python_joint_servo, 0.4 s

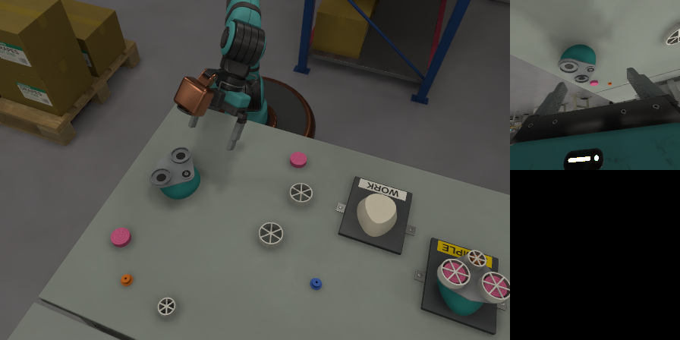R joints -7 -16 114 -26 55 48, 601 -10 142, 50 -30 -82, 51 86 0, 110. Camera 1244 164 884, -59 -6 -80, -11 99 0
arm.servo_j([-0.131, -0.274, 1.997, -0.452, 0.958, 0.846])
arm.gripper.move(0.110)

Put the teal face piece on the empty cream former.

arm.servo_j([-0.069, -0.252, 2.110, -0.725, 0.801, 1.137])
